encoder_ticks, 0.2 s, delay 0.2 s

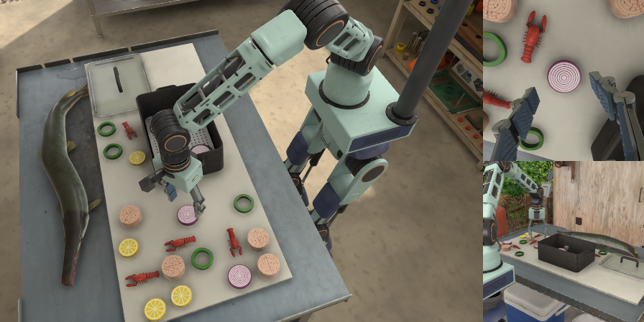R joints -34 44 -24 85 20 55 -33, 566 175 88, 0 0 -100, 60 -80 0, 76. Torso joints 428. Base. Camera 609 697 957, -21 -56 -81, -94 33 1
1658,2547,1770,3019,2280,2678,1676,76,428,0,0,2048

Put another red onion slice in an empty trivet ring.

1664,2580,1780,3030,2296,2635,1664,76,428,0,0,2048
